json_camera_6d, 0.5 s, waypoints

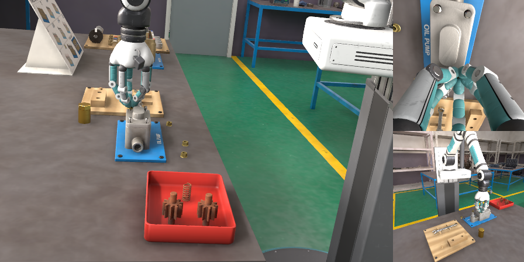R -164 -76 1146, -9 93 35, -78 -29 55, 5, tips 0 -11 146, 10 -4 147, 7 8 146, -5 8 146, -10 -3 146. Camera 441, 9 -93 -35
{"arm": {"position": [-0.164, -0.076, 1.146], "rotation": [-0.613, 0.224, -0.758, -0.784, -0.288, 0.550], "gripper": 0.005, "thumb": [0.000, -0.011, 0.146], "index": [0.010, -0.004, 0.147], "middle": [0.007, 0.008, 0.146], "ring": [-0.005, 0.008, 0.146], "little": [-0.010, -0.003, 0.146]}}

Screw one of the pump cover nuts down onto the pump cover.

{"arm": {"position": [-0.163, -0.073, 1.147], "rotation": [-0.988, -0.131, 0.082, 0.122, -0.339, 0.933], "gripper": 0.000, "thumb": [0.000, -0.006, 0.143], "index": [0.002, -0.001, 0.143], "middle": [0.002, 0.003, 0.142], "ring": [-0.002, 0.002, 0.142], "little": [-0.003, -0.002, 0.142]}}
